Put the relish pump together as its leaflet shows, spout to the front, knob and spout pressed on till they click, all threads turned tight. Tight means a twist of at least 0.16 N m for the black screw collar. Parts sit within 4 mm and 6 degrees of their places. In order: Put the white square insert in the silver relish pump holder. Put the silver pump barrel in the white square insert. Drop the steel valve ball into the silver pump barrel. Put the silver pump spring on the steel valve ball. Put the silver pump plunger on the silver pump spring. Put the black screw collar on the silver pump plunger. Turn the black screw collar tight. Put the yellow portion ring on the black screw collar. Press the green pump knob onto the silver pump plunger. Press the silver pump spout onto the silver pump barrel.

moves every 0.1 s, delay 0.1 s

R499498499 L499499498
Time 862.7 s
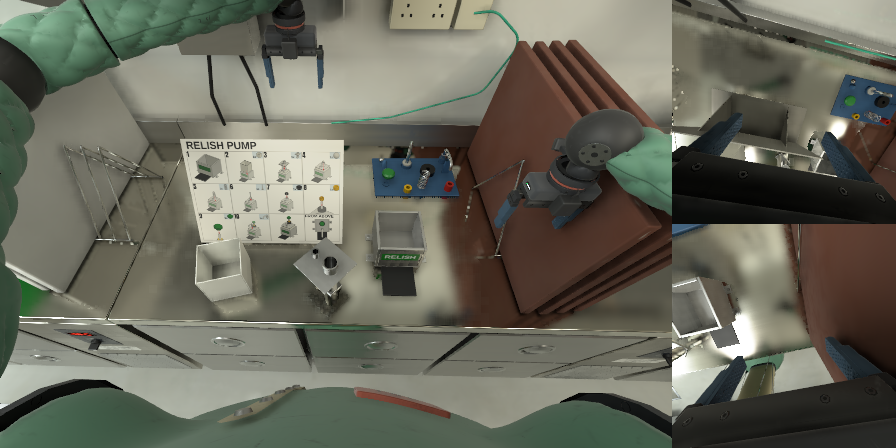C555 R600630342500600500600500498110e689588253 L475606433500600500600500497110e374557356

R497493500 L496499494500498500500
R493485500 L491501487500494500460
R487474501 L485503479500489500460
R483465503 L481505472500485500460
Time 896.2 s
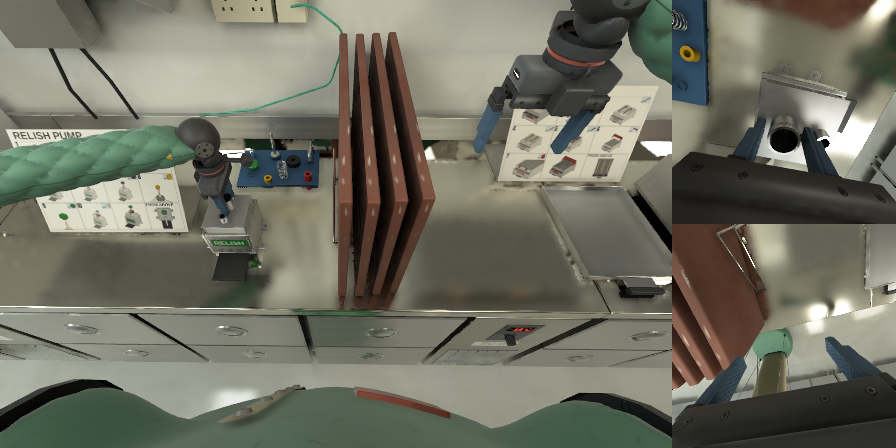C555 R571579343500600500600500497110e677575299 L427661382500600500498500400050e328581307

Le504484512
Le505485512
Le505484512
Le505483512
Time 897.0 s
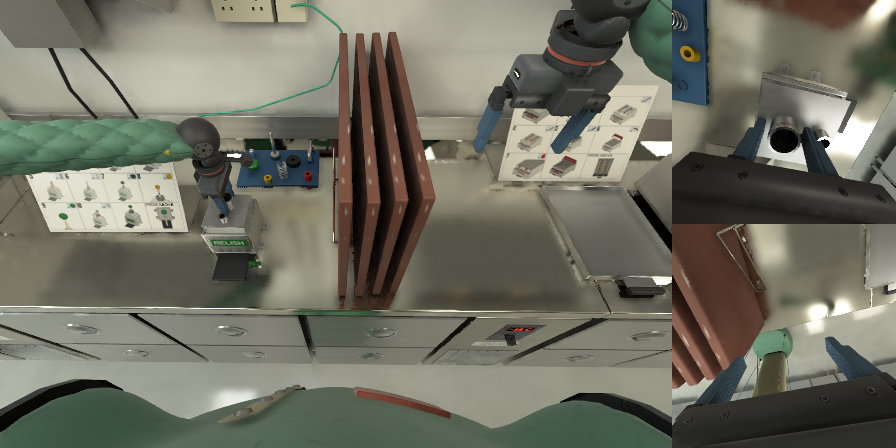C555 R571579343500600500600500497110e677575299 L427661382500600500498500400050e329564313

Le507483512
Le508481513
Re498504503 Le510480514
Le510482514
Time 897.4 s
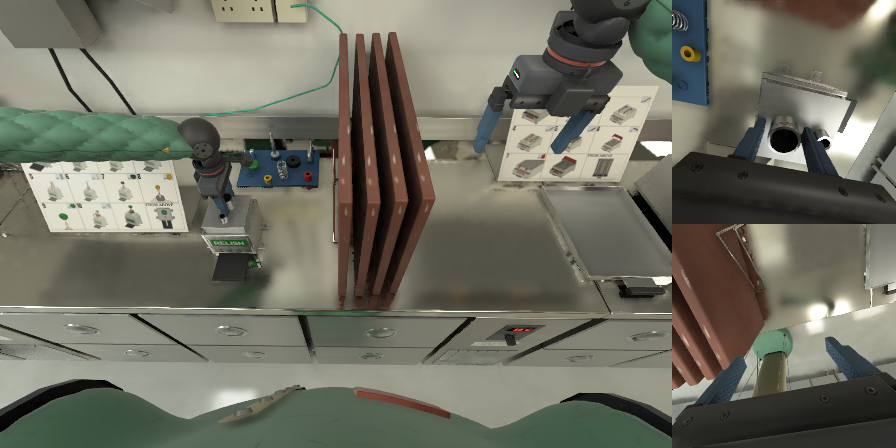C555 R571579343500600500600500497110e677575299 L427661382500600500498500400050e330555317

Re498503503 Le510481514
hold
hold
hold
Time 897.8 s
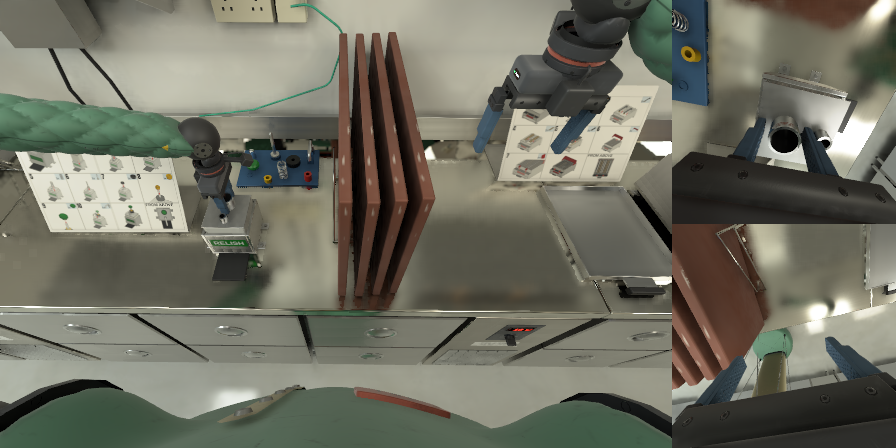C555 R570579342500600500600500497110e676575299 L427661382500600500498500400050e332548320

L500490498500502500500e503494504
L500481499500504500500
L499476503500507500500
L499475510500510500490
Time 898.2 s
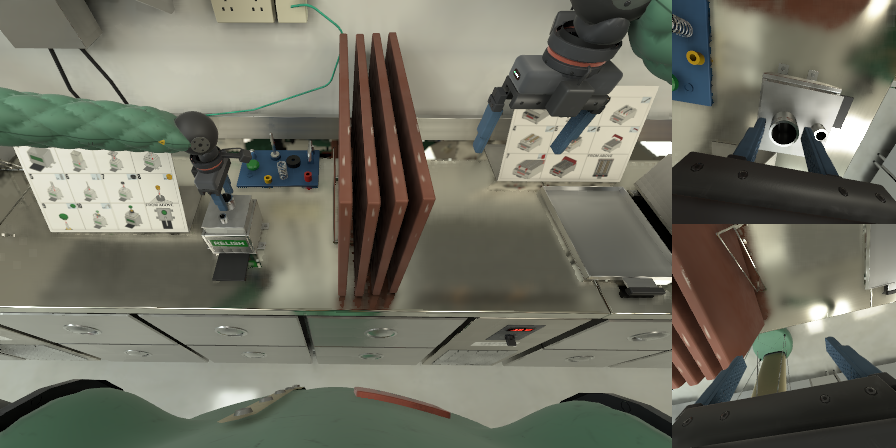C555 R571579342500600500600500497110e677575299 L427656382500600500494500400050e332545319

L498482523500511500500
L498491536500513500500e516496520
L497499544500515500500e522497526
L496503549500516500500
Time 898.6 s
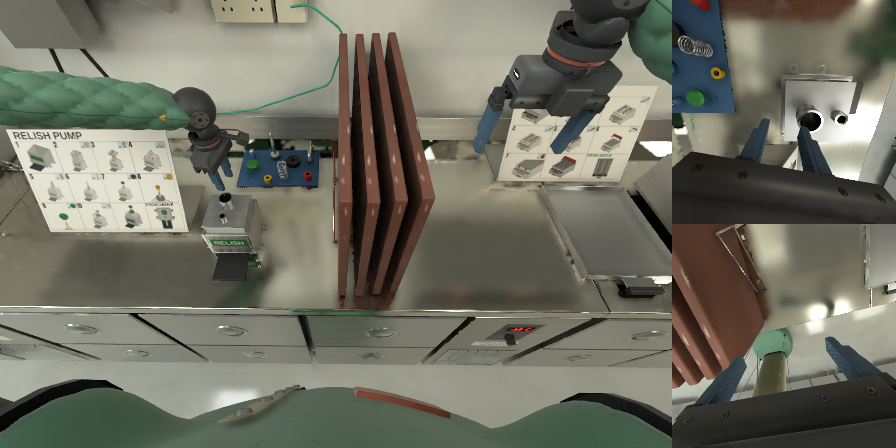C555 R571579343500600500600500497110e677575300 L426650395500600500475500403040e334542322

L496506548500516500500
L497507548501516500500
L497508548501516500500
L496508547501516501500e531512530
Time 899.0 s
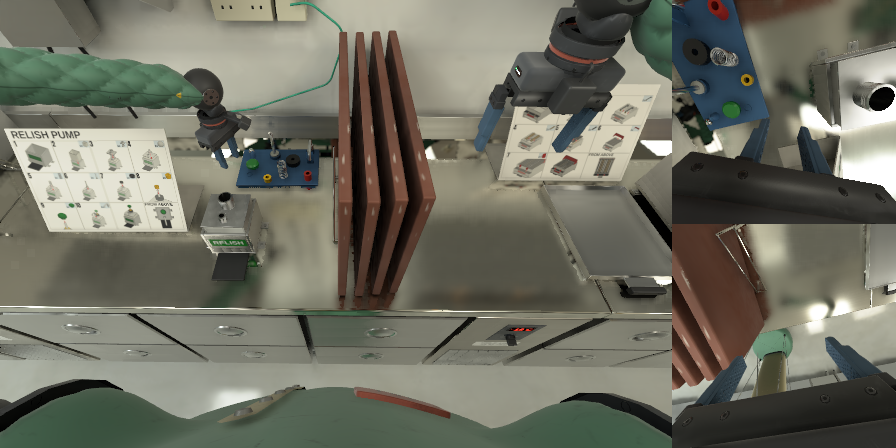C555 R570579342500600500600500497110e676575299 L424653416500600499452499412040e343543331

L496509547501516501500e533513530
L497511548501516500500e535516530
L497513547501516500500
L497512547501515500500
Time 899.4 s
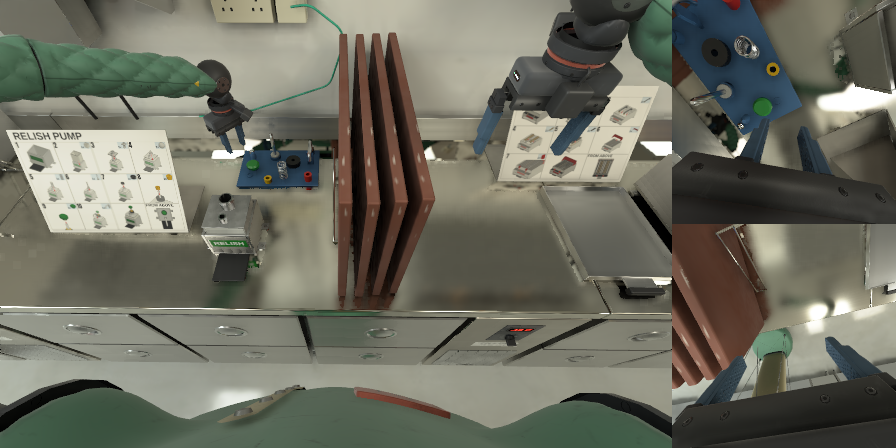C555 R570580342500600500600500497110e677575299 L423659438500600499432499427040e355549342

L498514547501514500500
L498517545501513500500
L498522537
L499525528501502500500
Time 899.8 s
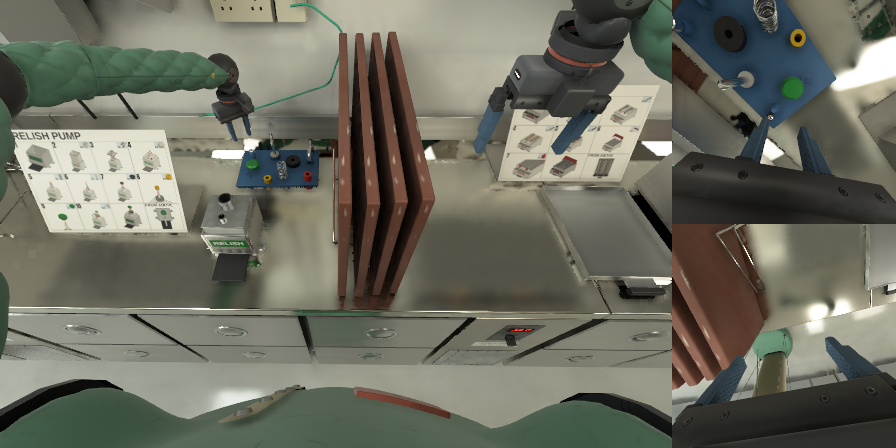C555 R570579342500600500600500497110e676575298 L422666459500600499419499442040e369557352

L499523515
L498517504
L498509499
hold
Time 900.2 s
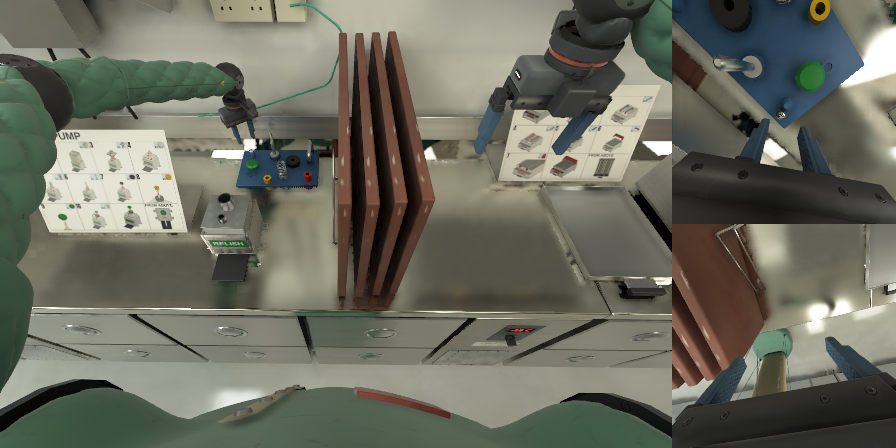C555 R570579341500600500600500497110e676575298 L422675464500600499418500442040e379566356

L499499498501500501500
hold
hold
hold
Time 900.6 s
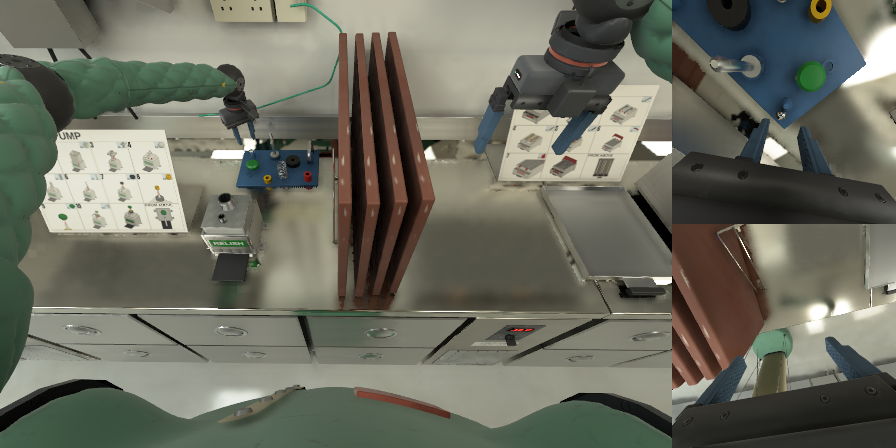C555 R570579342500600500600500497110e676575298 L422675465499600500418500442040e379567356

hold
hold
hold
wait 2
L498498498
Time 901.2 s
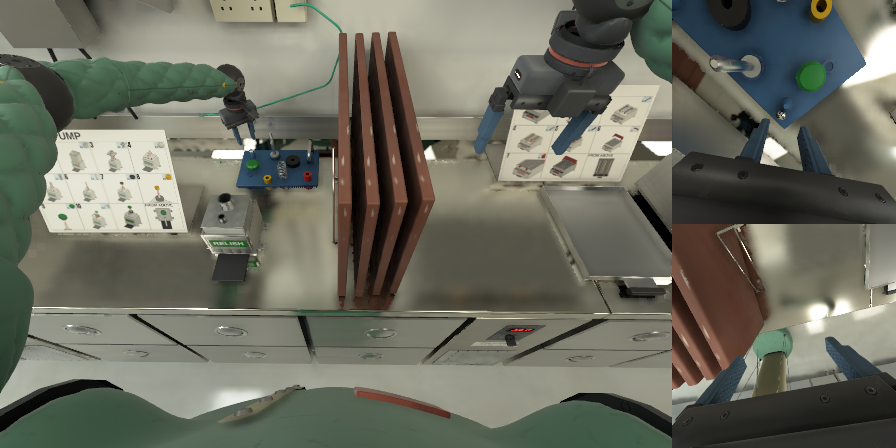C555 R570579342500600500600500497110e676575298 L422675465499600500418500442040e379567356

L497498498
hold
hold
hold
L500506500
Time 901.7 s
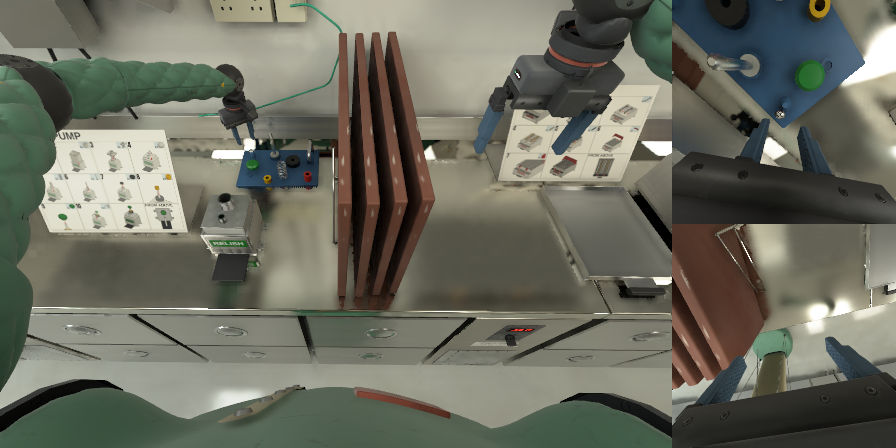C555 R570579342500600500600500497110e676575298 L421675465499600500418500442040e379566356

L500516501500500499500
L501523501
L501525501
L500521500
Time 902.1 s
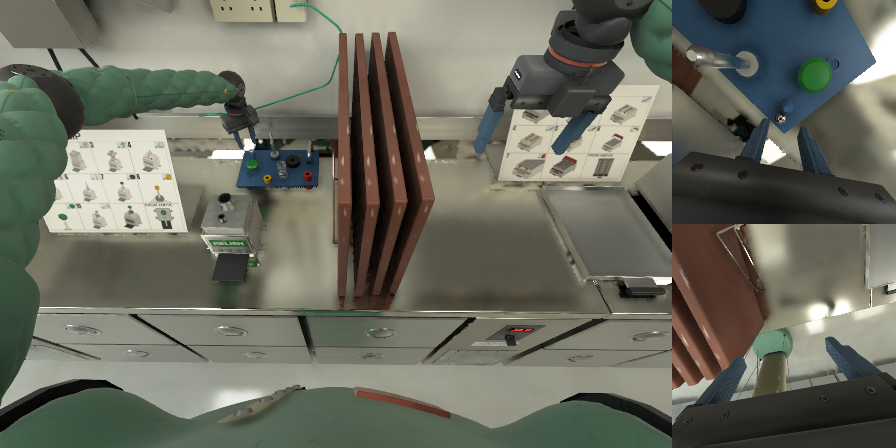C555 R570579342500600500600500497110e676575298 L422682465500600500418500442040e382571357

L498514499
L499505499
hold
hold
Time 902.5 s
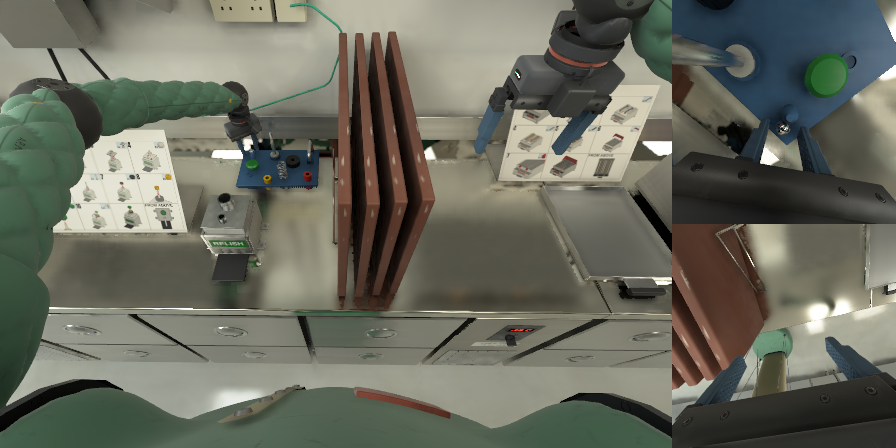C555 R570579342500600500600500497110e676575298 L422689466500600500418500442040e385576357

L499499498500500500460
hold
hold
hold
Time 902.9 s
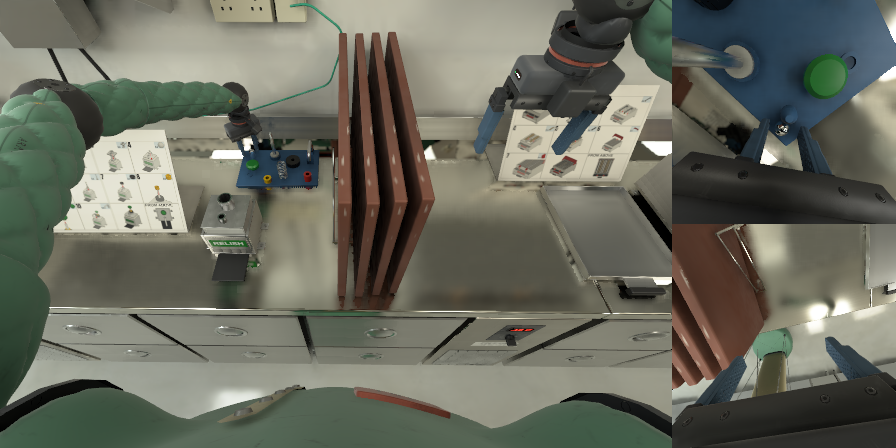C555 R570579342500600500600500497110e676575298 L422689466500600500418500442032e385576357

L499498499
hold
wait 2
L499487498
L500474496e503489503
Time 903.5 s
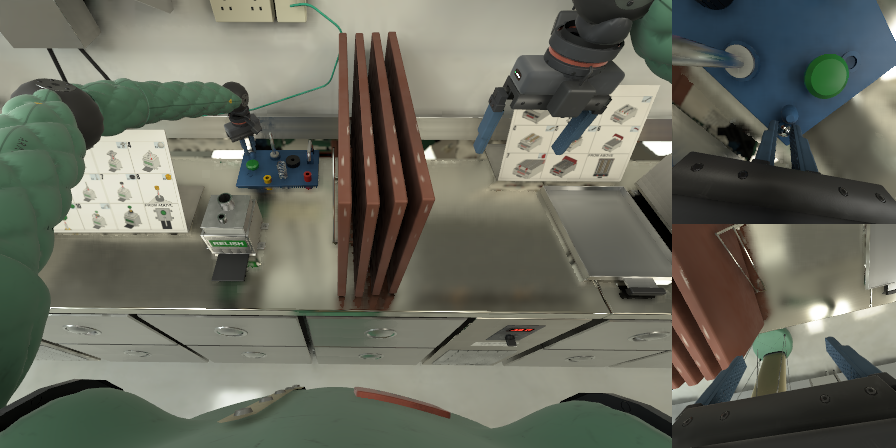C555 R570579342500600500600500497110e676575298 L422689466500600500418500442018e385576357

L500462489
L499458480
L500460467
L501467457
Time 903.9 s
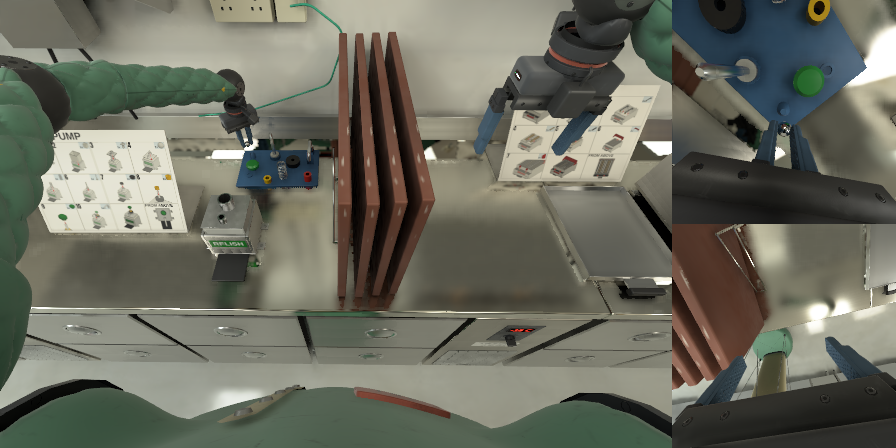C555 R570580341500600500600500497110e676575298 L422676461500600500418500442018e376565354

L501474452
L501476449
L502477448e474483482
L502478449e477484482
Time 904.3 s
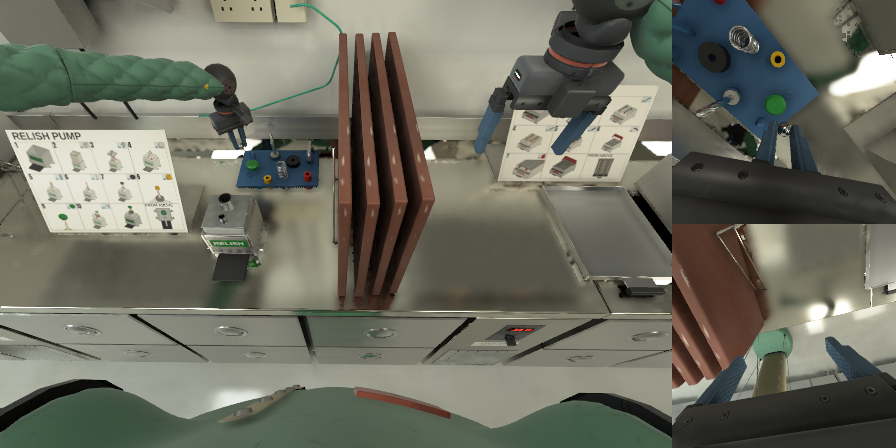C555 R570579342500600500600500497110e677575298 L423663442500600501418500442018e359553345

L502478449e478485481
L502476449
L502478448
L502477448
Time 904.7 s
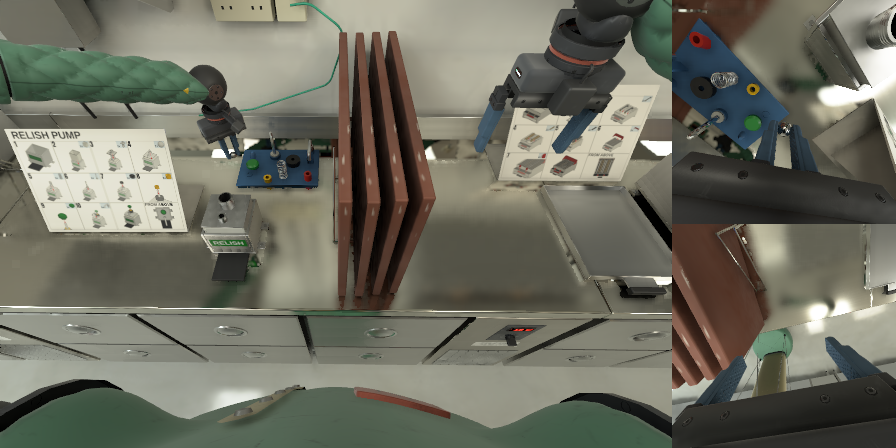C555 R570579342500600500600500497110e677575299 L424653420500600501418501442018e346544334

L502477448
L502478450e483491480
L502478452e486491482
L502482456e488495484
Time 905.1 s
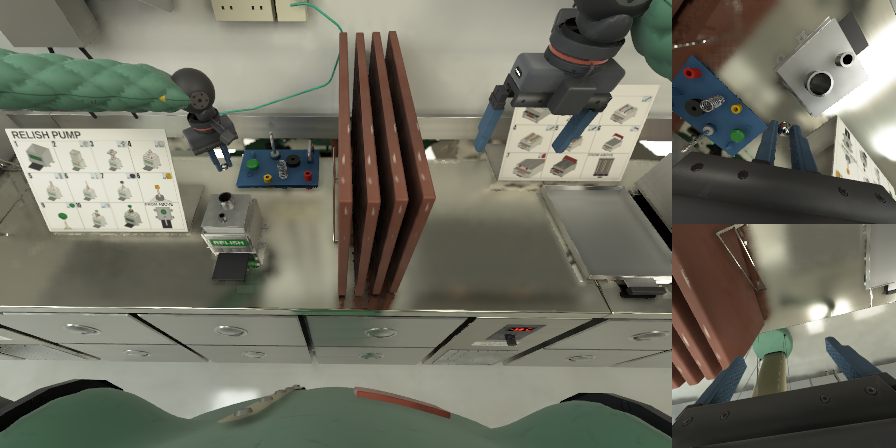C555 R571579342500600500600500497110e677575299 L425644398500600501418501442018e335540322

L502494463
L501505474500500500500
L500513486
L500516494
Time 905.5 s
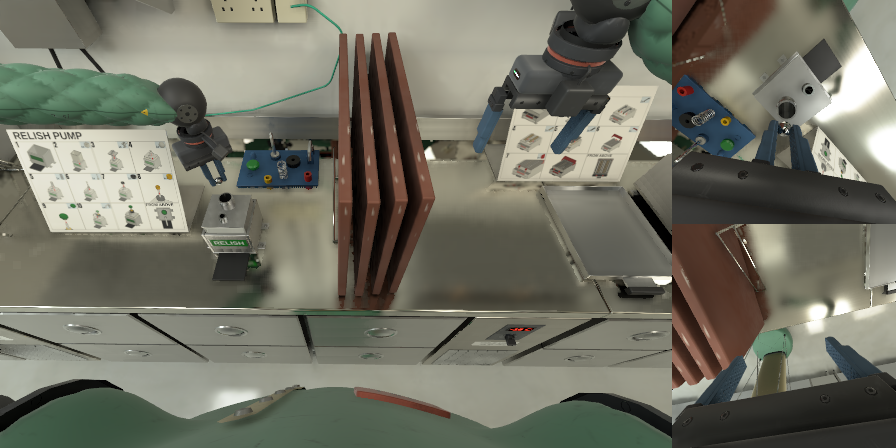C555 R571579343500600500600500497110e677575299 L426641383500600501418501442018e329539315

L501510498
L501502499
hold
hold
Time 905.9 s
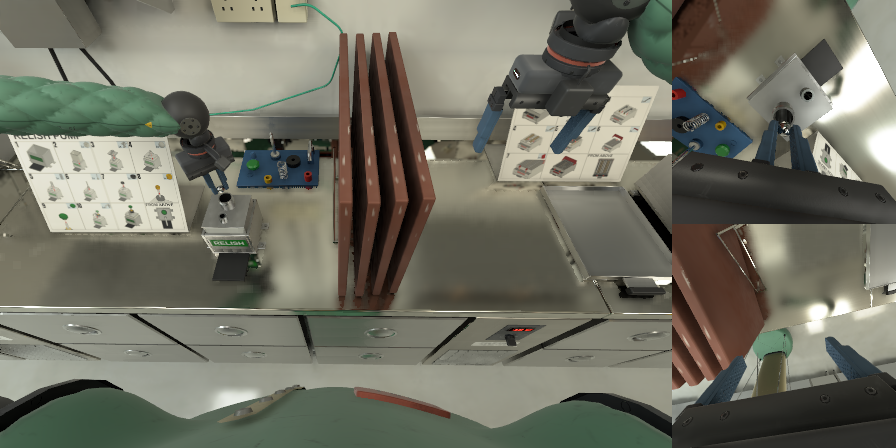C555 R571579343500600500600500497110e677575299 L426646382500600500418500442018e330542315

hold
hold
hold
hold
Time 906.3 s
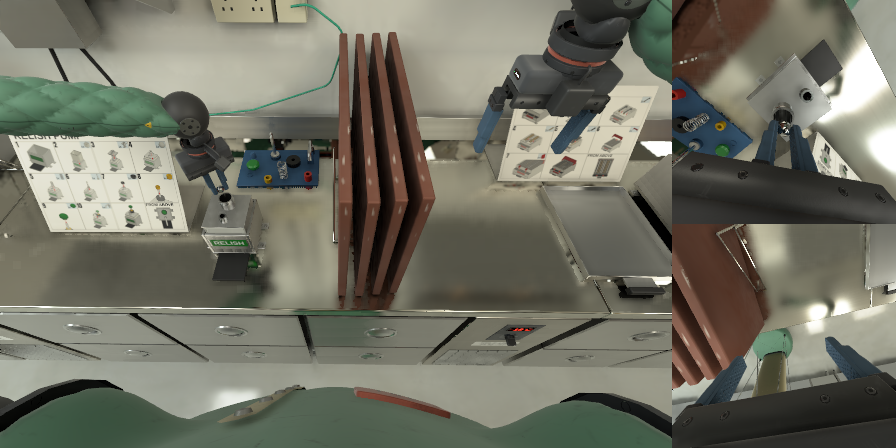C555 R571579343500600500600500497110e677575299 L426646382500600500418501442018e330542316

hold
hold
L501499499
hold
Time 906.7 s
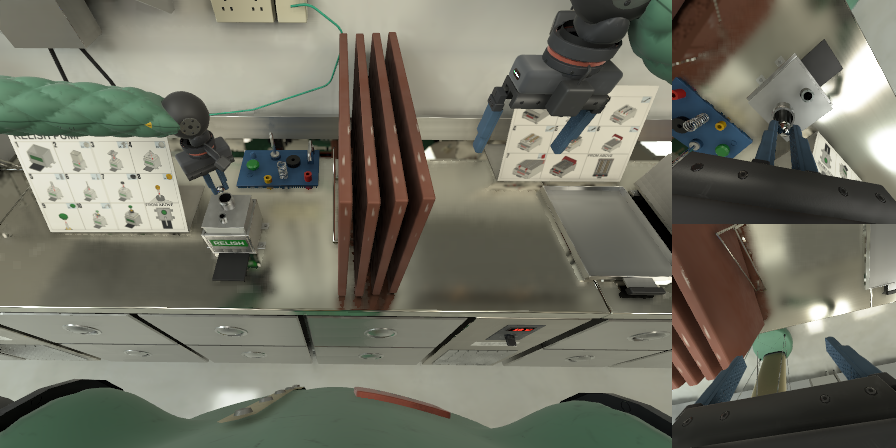C555 R571579342500600500600500497110e677575299 L426646382500600500418501442018e330542315

hold
L500498499
hold
L500503499
L500512499
L501516498e509506512
